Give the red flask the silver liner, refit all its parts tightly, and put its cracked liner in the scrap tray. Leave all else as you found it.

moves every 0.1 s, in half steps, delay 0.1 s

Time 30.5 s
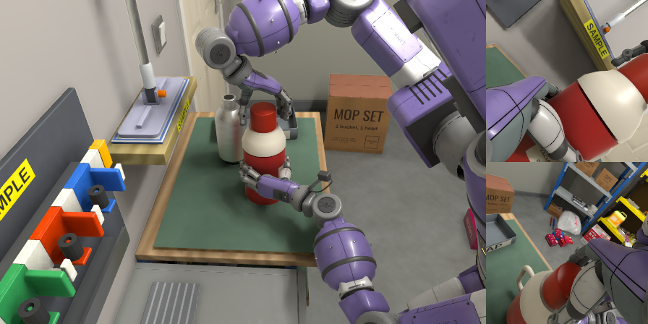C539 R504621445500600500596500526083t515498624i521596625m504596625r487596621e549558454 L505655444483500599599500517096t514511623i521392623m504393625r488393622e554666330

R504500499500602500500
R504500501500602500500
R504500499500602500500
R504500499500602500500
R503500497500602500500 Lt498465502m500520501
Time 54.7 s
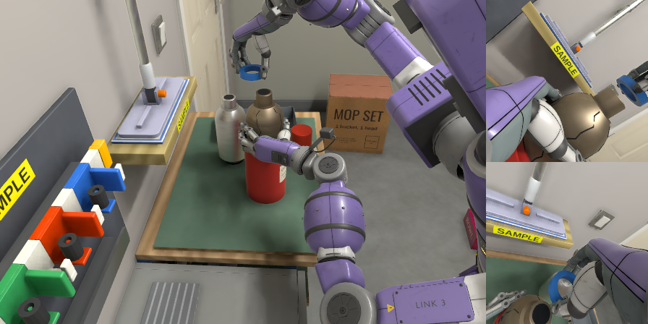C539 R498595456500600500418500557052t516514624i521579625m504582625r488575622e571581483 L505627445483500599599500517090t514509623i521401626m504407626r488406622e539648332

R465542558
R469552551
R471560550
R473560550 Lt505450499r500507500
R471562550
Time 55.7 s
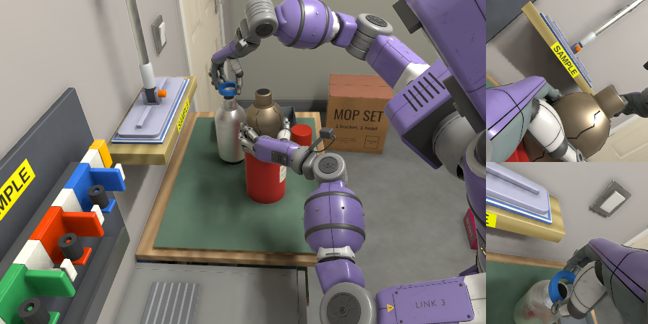C539 R482621483500600500418500557052t516514624i521579625m504582625r488575622e573592486 L505627445483500599599500517090t516509624i521401626m504407626r487407622e539648332

Lt502450499i499521503r500506500
hold
R500500500
R500506498
R500514498
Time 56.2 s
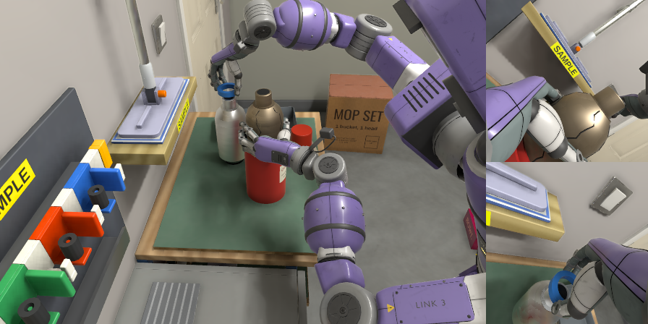C539 R481621483500600500418500558052t516514624i521579625m504582625r488575622e573592486 L505627445483500599599500517089t515509624i520403627m504407626r487407622e539648332

R500516498
R500516500
R500518500 Lt501450498i500519502r501506501
R500518500
hold
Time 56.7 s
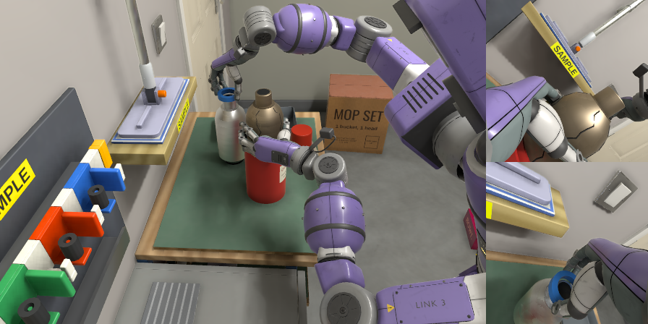C539 R481625483500600500418500558052t516514624i521579625m504582625r488575622e573593487 L505627445483500599599500517089t515509624i520402627m504407626r487406622e539648332

hold
hold
R500508500
R500516500
R500524500
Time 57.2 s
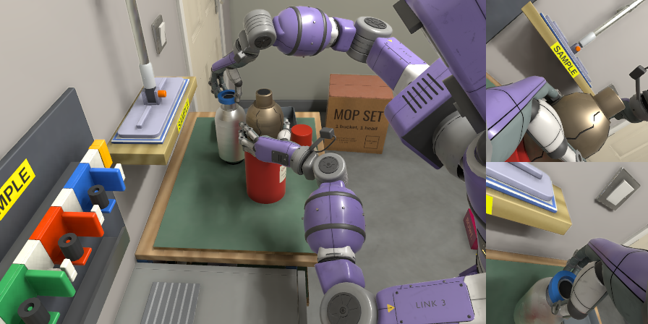C539 R481627483500600500418500558052t516514624i521579625m504582625r488575622e573593487 L505627445483500599599500517090t514508623i520401626m504407626r487406622e539648332

R502526500
R502526500
R500524500t501542487
R500520500
R500514500
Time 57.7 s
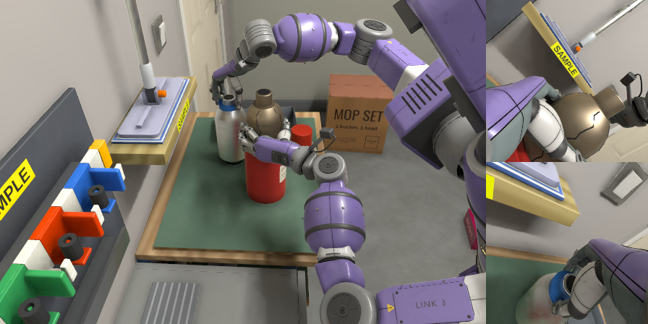C539 R481632483500600500418500558052t515514624i521579625m504582625r488575622e574595487 L505627445483500599599500517090t514508623i520401626m504407626r487406622e539648332

R500514500
R500512500 Lt504450499
R500508500
R502502500
hold
R500502500
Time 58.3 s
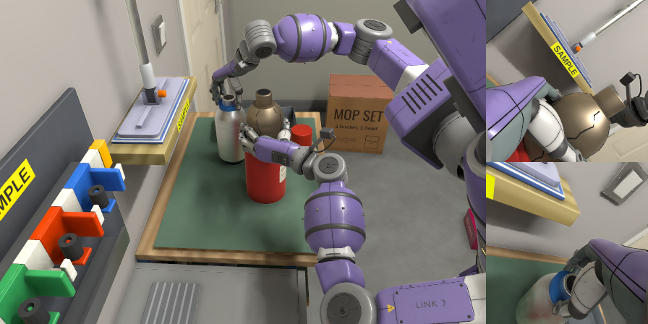C539 R481632483500600500418500558052t515514624i521579625m504582625r487575622e574595487 L505627445483500599599500517090t515509624i520401626m504407626r488406622e539648332

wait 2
R500504500t501523496i499487498m500492499r500497500
Rt500501500i500499500m500499500r500499500
Rt500499500i500501500m500501500r500501500
Rt500499500i500502500m500502500r500502500
Rt500499500i500502500m500502500r500503500
Rt500499500i500502500m500503500r500503500
